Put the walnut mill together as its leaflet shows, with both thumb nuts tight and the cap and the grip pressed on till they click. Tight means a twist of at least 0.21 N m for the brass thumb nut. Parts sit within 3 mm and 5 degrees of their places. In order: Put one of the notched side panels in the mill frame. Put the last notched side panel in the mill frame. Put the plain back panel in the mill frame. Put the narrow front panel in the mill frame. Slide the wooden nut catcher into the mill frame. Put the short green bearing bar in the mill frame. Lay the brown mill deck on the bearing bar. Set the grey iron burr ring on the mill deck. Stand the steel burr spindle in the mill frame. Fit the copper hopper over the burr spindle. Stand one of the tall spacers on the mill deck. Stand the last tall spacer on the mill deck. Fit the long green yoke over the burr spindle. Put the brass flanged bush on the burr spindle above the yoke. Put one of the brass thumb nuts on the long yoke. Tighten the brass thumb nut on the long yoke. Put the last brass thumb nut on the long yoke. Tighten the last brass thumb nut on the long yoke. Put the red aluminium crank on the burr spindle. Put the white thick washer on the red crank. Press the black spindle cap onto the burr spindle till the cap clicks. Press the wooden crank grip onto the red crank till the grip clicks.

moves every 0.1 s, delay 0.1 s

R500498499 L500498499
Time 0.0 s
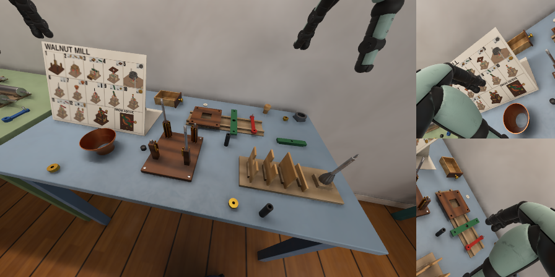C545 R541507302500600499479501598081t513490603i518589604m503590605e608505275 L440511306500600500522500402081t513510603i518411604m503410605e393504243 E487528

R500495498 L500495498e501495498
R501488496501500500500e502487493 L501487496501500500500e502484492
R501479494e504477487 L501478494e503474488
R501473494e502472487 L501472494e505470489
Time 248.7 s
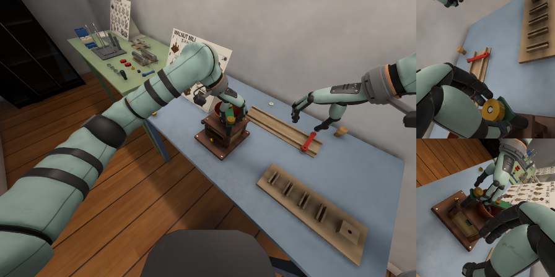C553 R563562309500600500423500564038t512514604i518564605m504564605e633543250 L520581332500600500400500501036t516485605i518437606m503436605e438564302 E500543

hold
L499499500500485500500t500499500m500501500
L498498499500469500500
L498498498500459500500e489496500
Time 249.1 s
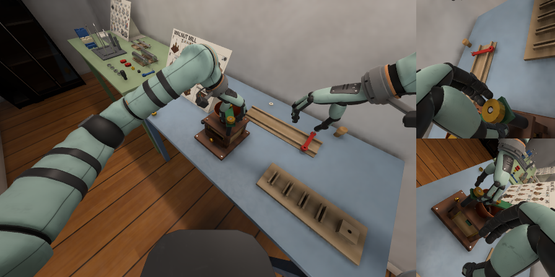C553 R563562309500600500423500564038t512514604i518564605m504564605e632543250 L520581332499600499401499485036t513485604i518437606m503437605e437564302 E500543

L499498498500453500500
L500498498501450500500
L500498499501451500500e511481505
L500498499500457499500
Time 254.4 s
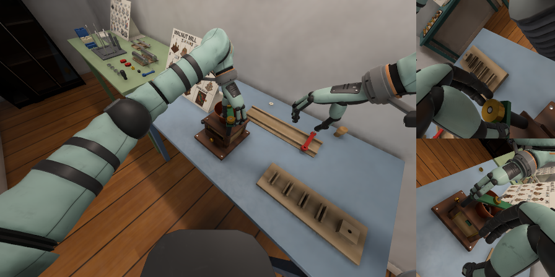C553 R563562309500600500423500564038t512514604i518564605m504564605e633543250 L520581332500600500436500577036t513485605i518437605m503436605e457553303 E500543

L499498498500486500500
L498498499500472500500
L498498499500462500500e469521500
L498499499500456500500
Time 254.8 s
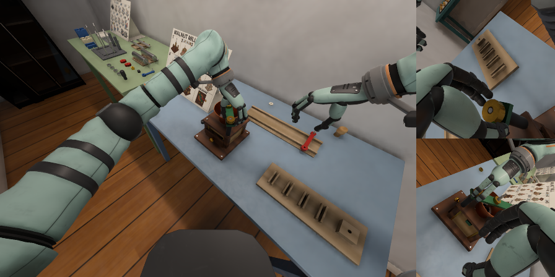C553 R563562309500600500423500564038t512514604i518564605m504564605e632543250 L520581332499600500421500562036t513485605i518437605m503436605e450556303 E500543

L499498499500453499500
L499498498500454499500
L499499498500459499500e481503497
L499498499500467499500
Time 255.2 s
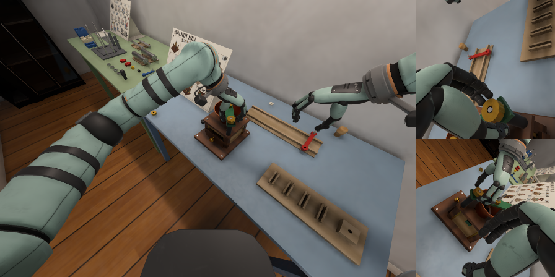C553 R563561309500600500423500564038t512514604i518564605m504564605e633542250 L520581332499600500401499489036t513485605i518437605m503436605e437562303 E500543

L500498499500481499500
L499499499
hold
hold
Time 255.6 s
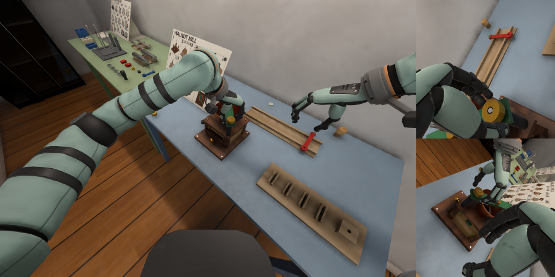C553 R563562309500600500423500564038t512514604i518564605m504564605e633543250 L520581332500600500406500466036t513485605i518437605m503436605e433562302 E500543

Lt499496500i500502500m500503500
Lt499494500i500505500m500505500
Lm500505500
Lt500495500i500504500m500505500
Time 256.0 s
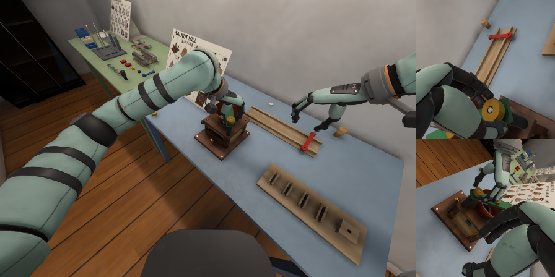C553 R563562309500600500423500564038t512514604i518564605m504564605e633543250 L520581332500600499406500466029t512481605i518439605m503440605e433562302 E500543

Lt500495500i500504500m500505500
Li500504500m500505500
Lt500501500i500499500m500506500
Lt501492498i500504499m500503499
Lt502484495i499509497m500505497
Lt502483495
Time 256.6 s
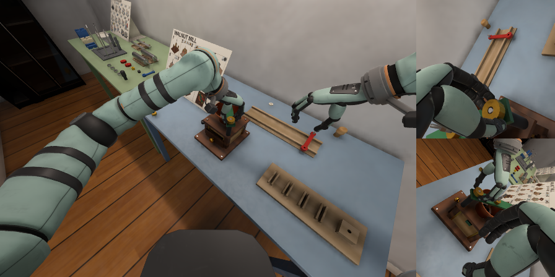C553 R563562309500600500423500564038t512514604i518564605m504564605e633543250 L520581332500600499406500466022t513478605i518443605m503445606e433562302 E500543

L499498499500501500500
L499498499500510500500i500509498m501506498
L499498499500521500500t501484495
L499498499500530500500t500483495i500510498
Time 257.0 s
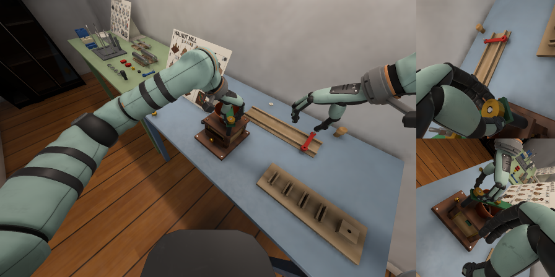C553 R563562309500600500423500564038t512514604i518564605m504564605e633543250 L520581332500600499404500472020t514477604i517443605m503445605e434562302 E500543

L499498499500535500500
L500498498500536500500t496483495i499511497m500506498
L500498498500536500500t494482494i499513496
L499498498501537500500t493480493i500514496m501506498
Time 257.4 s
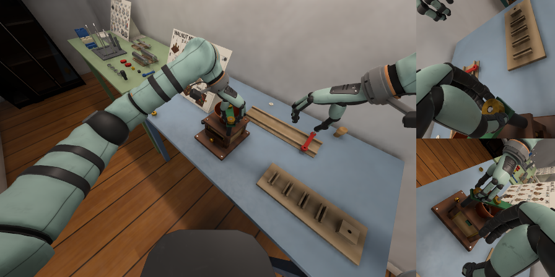C553 R563562309500600500423500564038t512514604i518564605m504564605e633543250 L520581332500600499404500528018t519476604i517444605m503446605e441561303 E500543

L499498498501536500500t492480493
L500498498500532500500t491480493
L499498497500527500500i500515495
L498498496501516500500
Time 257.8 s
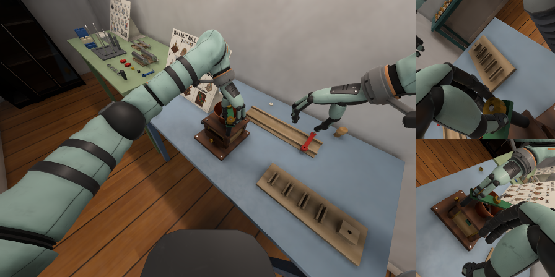C553 R563562309500600500423500564038t512514604i518564605m504564605e632543250 L520581332500600499430501571018t518476604i518443606m503448604e452555303 E500543

L498498496501506501500t491480492
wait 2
Lt495485495i500511497m501502499
Lt497495499i500504499m500501500
Lt500501500i500499500m500499500
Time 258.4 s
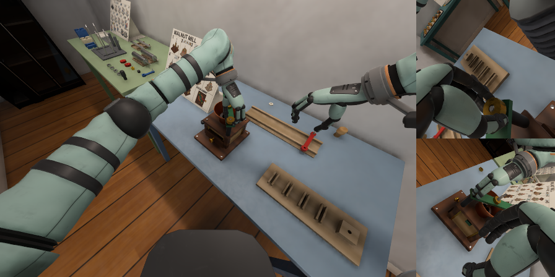C553 R563562309500600500423500564038t512514604i518564605m504564605e632543250 L520581332500600500436500577018t518477604i517443605m503448605e457553303 E500543

Li500499500m500498500
Lt499501500i500498500m500497500
Lt499502500i500497500m500497500
Lt498505500i500494500m500493500
Lt496507500i500496500m501491500
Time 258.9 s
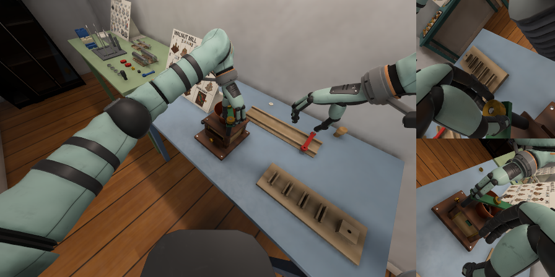C553 R563562309500600500423500564038t512514604i518564605m504564605e633543250 L520581332500600500437500577024t518479605i517441605m503445605e457553303 E500543

Lt496505500
Lm501496500
L498498498500498500500t498500500
L498498498500487500500
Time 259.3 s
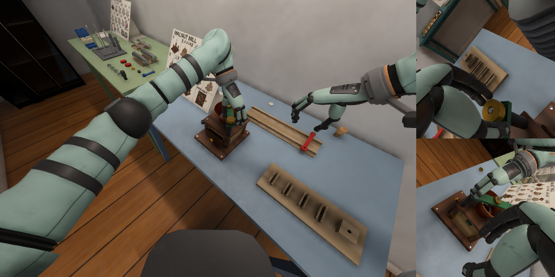C553 R563562309500600500423500564038t512514604i518564605m504564605e633543250 L520581332500600500437500577036t514485605i517437606m504436605e457553303 E500543

L498499499500474500500m500501500
L498499499500465500500t499500500e470520500
L499498499500459500500
L499498499501457499500
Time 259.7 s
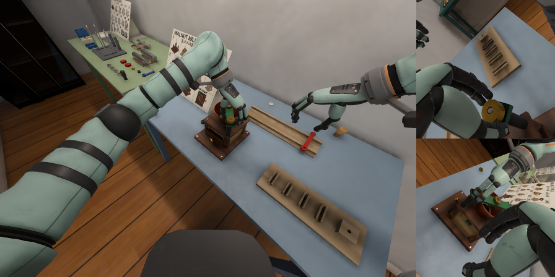C553 R563562309500600500423500564038t512514604i518564605m504564605e632543250 L520581332499600500418499557035t513485605i517437606m504437605e447558304 E500543

L499499499501458499500
L499499499500462499500
L499498498500470499500
L499498498500483499500
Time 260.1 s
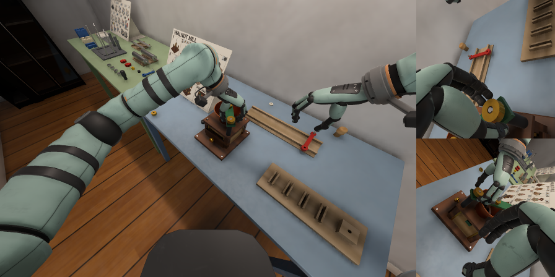C553 R563562309500600500423500564038t512514604i518564605m504564605e633543250 L520581332499600500400499490035t513485605i517437606m504437605e435561303 E500543

hold
hold
L499498499500500500500
L499498499
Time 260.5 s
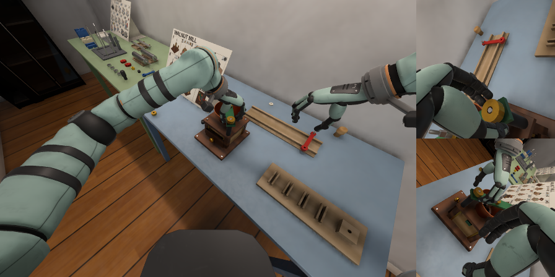C553 R563562309500600500423500564038t512514604i518564605m504564605e633543250 L520581332500600500403500475035t513485605i517437606m504437605e433561303 E500543

Lt500497500i500503500m500502500
Lt500495500i500506500m500504500
Lt500495500m500504500
Lt500495500i500506500m500504500
Lt500495500i500506500m500504500
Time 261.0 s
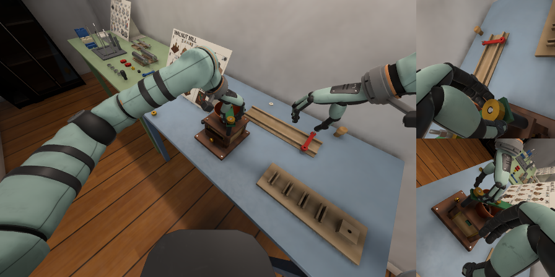C553 R563562309500600500423500564038t512514604i518564605m504564605e633543250 L520581332500600500403500475028t513481605i517441606m504440605e433561303 E500543

Lt500495500i500502500m500504501
Lt500500499m500504501
Li500500499m500505500
Lt500492498i500508498m500502499
Lt502480495i500515496m500505497
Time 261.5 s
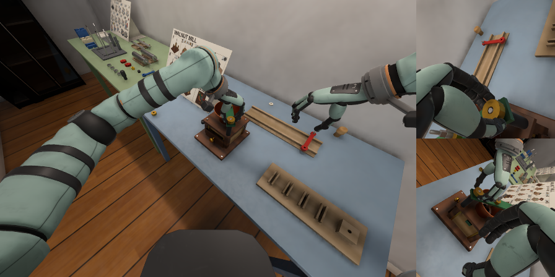C553 R563562309500600500423500564038t512514604i518564605m504564605e633543250 L520581332500600500403500475023t513479604i517443606m504445606e433561303 E500543

Lt503472490i499520493m500508496
Lt502477493i499516495m500506497
L499499499500502500500i499517494
L499499499500510500500t502478492m500506497
L499498499500519500500t503477491e510505500
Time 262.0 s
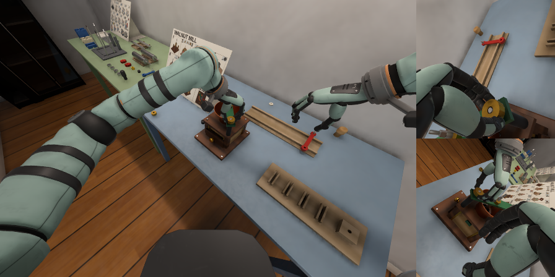C553 R563562309500600500423500564038t512514604i518564605m504564605e633543250 L520581332500600500403500477019t513477604i517444606m503446605e433561303 E500543

L499499499500527500500i500518494
L499499498500532500500t501474490i500520493m501507498
L499498497500534500500t498472488i501523491m501507497
L499498497500534500500i501525490m501507497
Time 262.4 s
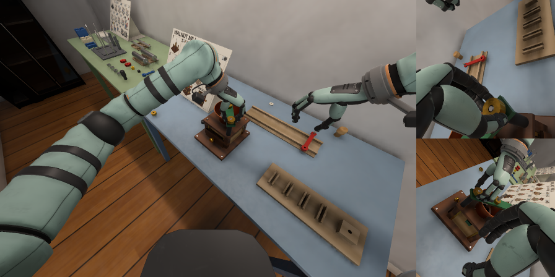C553 R563562309500600500423500564038t512514604i518564605m504564605e633543250 L520581332500600500401500514018t519475604i516443606m503447604e439561303 E500543

L499498498500534500500t494472488i500523491
L499499499500533500500t493473488i495520492m501508497
L500498500500530500500t492474488i493514494m501510496
L500498500501524500500
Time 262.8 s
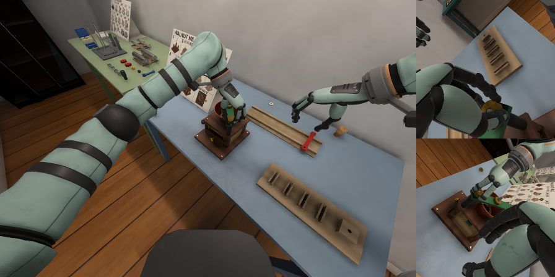C553 R563561309501600500423500564038t512514604i518564605m504564605e633543250 L520581332500600499417501556011t521473604i525452604m502446605e450557304 E500543

L500499501501514501500t495476488i497516492m501509496
hold
hold
L501498501
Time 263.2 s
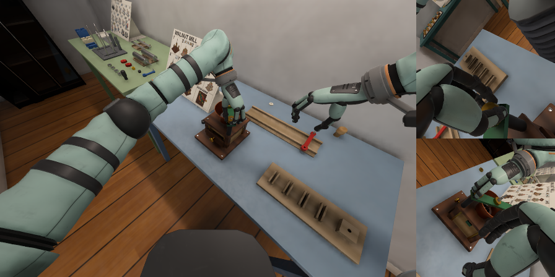C553 R563562310501600500423500564038t512514604i518564605m504564605e633543251 L520581332500600499437501577009t523470602i520450604m502446604e457553304 E500543

Lt496484493i497513495m501506498
Lt498494498i498504499m500502499
Lt500501500i500499500m500499500
L500498501t499501500i500499500
Lt498501500i500499500m500498500
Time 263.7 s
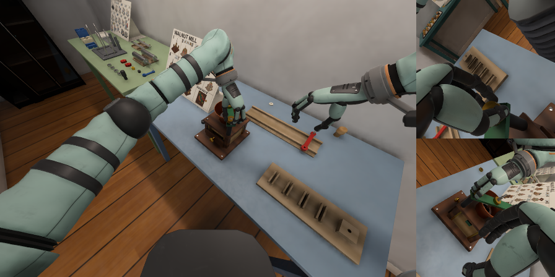C553 R563562310500600500423500564038t512514604i518564605m504564605e633543251 L520581332500600500437500578012t525471603i521448605m502445604e457553304 E500543

Lt498502500i500499500m500498500
Lt496507501i500495500m500494500
Lt491514502i499490500m500491501
Lt487515502i498488500m501494501
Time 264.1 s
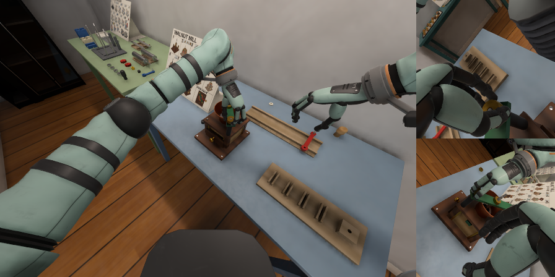C553 R563562309500600500423500564038t512514604i518564605m504564605e633543250 L520581332500600500437500578017t525474603i521445605m502443605e457553303 E500543

Lt487512500i497493500
Lt494504500m501499500
Lt498499500i498501500
hold
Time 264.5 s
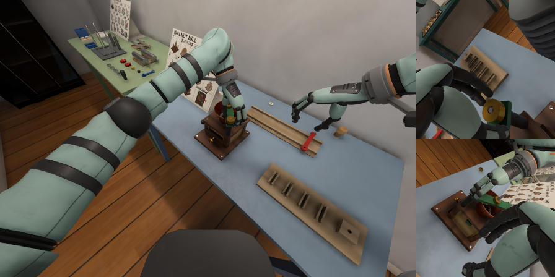C553 R563562309500600500423500564038t512514604i518564605m504564605e632543250 L520581332499600500437500577040t512488604i519435605m503436605e457553303 E500543

hold
L499489499t500502500i500497500m500497500
L497479498
L485477498500495500500
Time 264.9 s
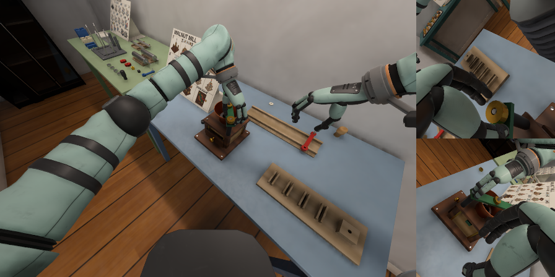C553 R563562309500600500423500564038t512514604i518564605m504564605e633543250 L520578332499600500436500577039t512487604i518435605m503435605e457551303 E500543

L471481497500489499500
L460496496500485499500
L453512497500482500500
L451519497499481500500
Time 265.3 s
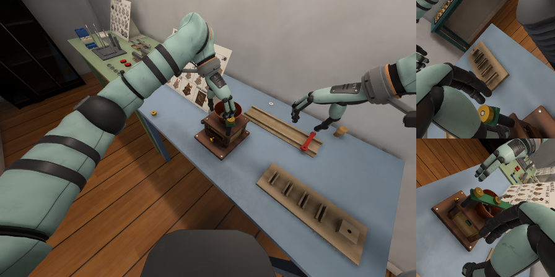C553 R563562309500600500423500564038t512514604i518564605m504564605e632543250 L509573331500600501426500567042t512488604i518433605m503433605e442552305 E500543

L452520496499481500500
L453519496499482500500e452526481
L452519496499482500500
L452520496499481500500
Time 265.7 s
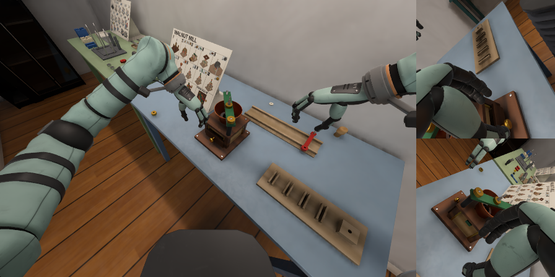C553 R563562309500600500423500564038t512514604i518564605m504564605e633543250 L489582330500600500410500544043t512488604i518433605m503433605e418564298 E500543

L452520497500481500500
L452519497500482500500
L453518496499483500500
L458517497499484500500e473512471
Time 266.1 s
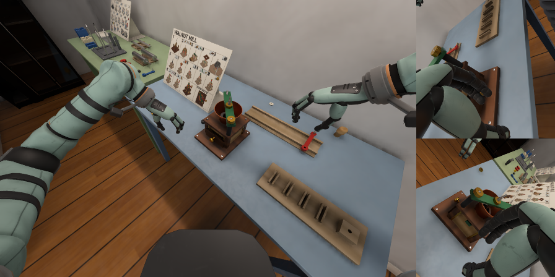C553 R563561309500600500423500564038t512514604i518564605m504564605e633543250 L466592329501600500401501513043t512488604i518433605m503433605e399571285 E500543

L466514498500486501500e481510475
L481507498500492501500
L494501498
hold
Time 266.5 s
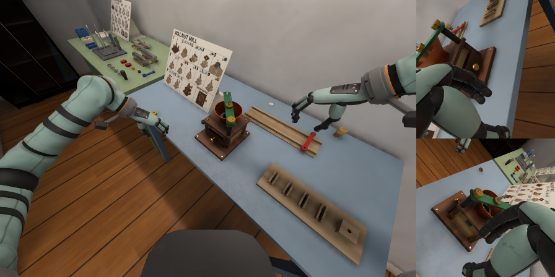C553 R563562310500600500423500564038t512514604i518564605m504564605e633543251 L454598328500600500400500496043t512488604i518433605m503433605e389575275 E500543

hold
hold
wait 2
L500499499
hold
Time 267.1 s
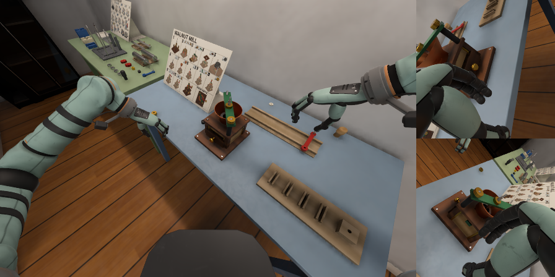C553 R563562309500600500423500564038t512514604i518564605m504564605e633543250 L454598328500600500400500496043t512488604i518433605m503433605e389575274 E500543

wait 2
B503501497
B513506487
B527512473
B539516461
